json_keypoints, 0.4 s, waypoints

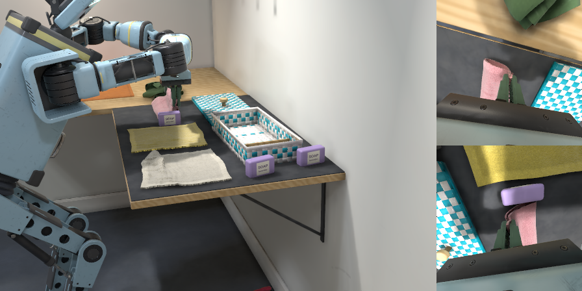R 543 30 70, -3 1 -100, -97 23 3, 5. L 598 238 72, -3 1 -100, 97 -24 -3, 4. Base. Camera -241 -1791 590, 44 83 -33, 88 -48 -4
{"right": {"points": [546.7, 28.9, 189.5, 555.6, 27.5, 69.1, 531.4, 33.3, 69.9]}, "left": {"points": [602.0, 236.7, 192.3, 609.9, 235.3, 71.9, 586.6, 241.0, 72.7]}, "base": [0.0, 0.0, 0.000]}

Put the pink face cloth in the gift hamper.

{"right": {"points": [514.3, 35.3, 325.6, 527.0, 32.9, 205.5, 501.2, 39.1, 205.6]}, "left": {"points": [568.9, 243.7, 328.0, 579.2, 241.6, 207.9, 558.4, 246.7, 208.0]}, "base": [0.1, 0.0, 0.000]}
